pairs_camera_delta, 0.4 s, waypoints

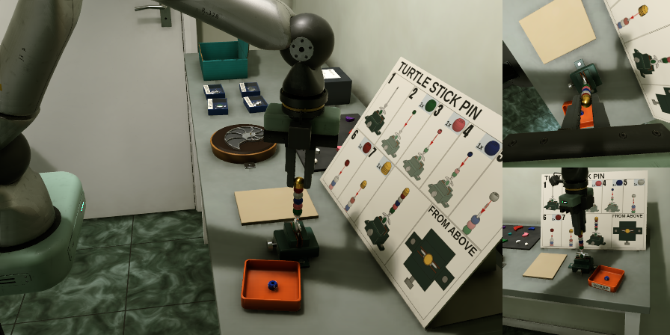R 78 19 787, 1 86 51, 98 9 -16, 16. Camera 1436, 0 -86 -50

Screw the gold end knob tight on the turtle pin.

rotation rx=+0.2 ry=+35.0 rz=+20.4 grip=-6
